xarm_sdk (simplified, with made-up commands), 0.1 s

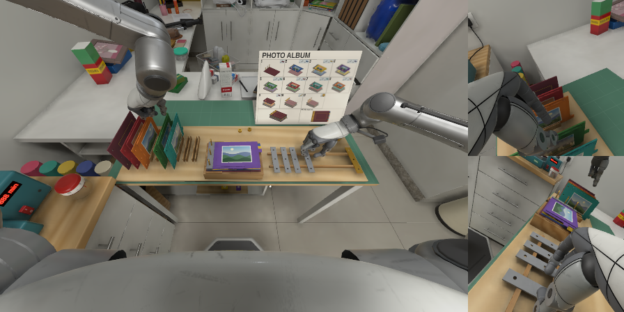R 471 -295 48, -12 13 -98, 2 99 13, 11, tips 16 31 122, 18 70 124, 7 47 80, -11 43 71. L 553 256 190, 35 -5 -93, -4 -100 4, 4, tips 16 -36 134, 17 -66 135, 7 -47 80, -11 -43 71. Base. Head 0 55. Camera 127 -1 541, 57 0 -82, 0 -100 0
right.set_servo_cartesian([470.8, -294.7, 47.9, 172.4, -7.2, 179.6])
right.set_gripper_position(90)
right.move_thumb(16.5, 31.2, 122.5)
right.move_index(17.8, 70.1, 123.9)
right.move_middle(7.0, 46.7, 79.8)
right.move_ring(-10.7, 43.5, 71.3)
left.set_servo_cartesian([552.8, 255.9, 190.2, 177.2, -20.7, -1.1])
left.set_gripper_position(33)
left.move_thumb(16.2, -35.9, 133.9)
left.move_index(16.7, -65.5, 135.3)
left.move_middle(6.9, -46.7, 80.2)
left.move_ring(-10.7, -43.3, 70.8)
base.move(0.0, 0.0, 0.0)
head.move(0.0, 54.9)

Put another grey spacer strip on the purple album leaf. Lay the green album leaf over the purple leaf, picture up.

right.set_servo_cartesian([470.9, -294.6, 47.1, 172.6, -7.2, 179.6])
right.set_gripper_position(94)
right.move_thumb(16.0, 31.2, 122.4)
right.move_index(17.6, 69.8, 123.8)
right.move_middle(6.9, 46.9, 79.7)
right.move_ring(-10.7, 43.5, 70.7)
left.set_servo_cartesian([551.4, 265.9, 169.7, 180.0, -22.1, -0.1])
left.set_gripper_position(34)
left.move_thumb(15.9, -36.4, 134.1)
left.move_index(16.7, -66.0, 135.3)
left.move_middle(6.9, -46.7, 79.9)
left.move_ring(-10.7, -43.3, 70.9)
